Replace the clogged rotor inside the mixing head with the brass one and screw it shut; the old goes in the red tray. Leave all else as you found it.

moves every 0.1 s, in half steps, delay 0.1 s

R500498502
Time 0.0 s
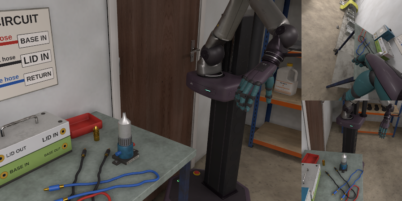C522 R589590474500600500416500445096t515488623i521606624m504606625r487607622l472604602e601501571

B505501500
B518504500
B532508500
B541511500
B541511499
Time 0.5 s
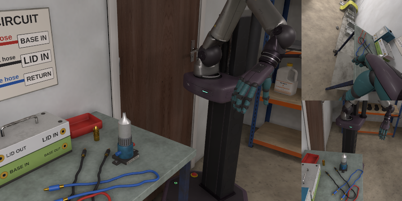C522 R583590467500600500416500445096t515488623i521606624m504606625r487607622l472604602e596501566

B531508499
B514503500
hold
hold
hold
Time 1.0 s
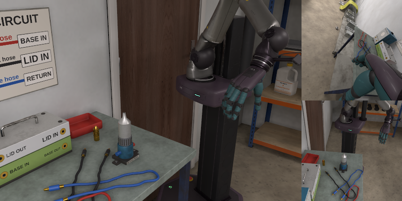C522 R576590459500600500416500445096t515488623i521606624m504606625r487607622l472604602e587501557

R494502497
hold
hold
hold
hold
R475498507500508500500t500510501i500490501m500489500r500489500l500492504
